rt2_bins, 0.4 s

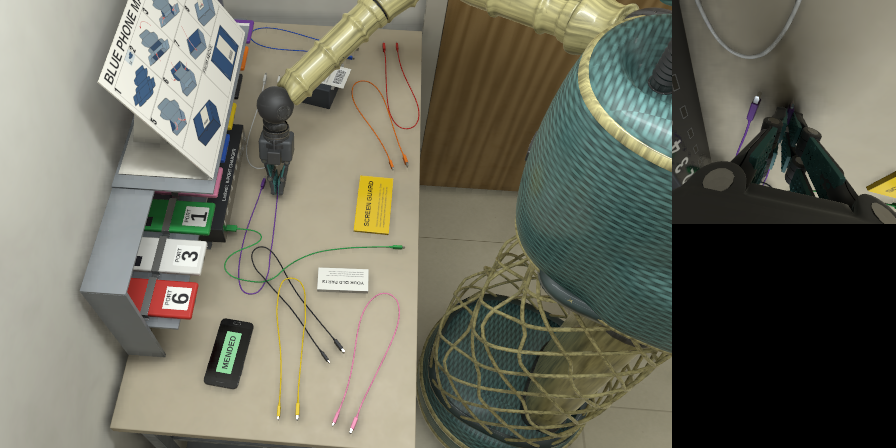R 750 87 25, -11 29 -95, -93 -37 0, 6. Base. Camera 181 882 1396, 24 -47 -85, -89 -45 0

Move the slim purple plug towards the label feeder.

0 126 121 138 128 128 123 255 128 128 128
